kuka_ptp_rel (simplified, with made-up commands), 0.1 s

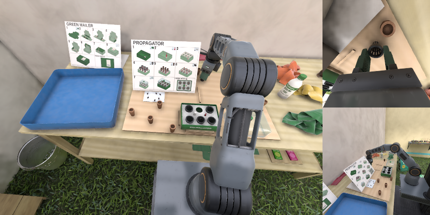R joints 5 38 73 5 67 -67, 615 -38 49, 4 7 -100, 86 -50 0, 35. Torso joints 218. Base. Camera 13 171 553, 59 3 -81, 6 -100 0

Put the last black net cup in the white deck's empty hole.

PTP_REL {A1 -0.01, A2 -0.12, A3 -0.18, A4 -0.01, A5 0.30, A6 0.03}
GRIP(33.4)
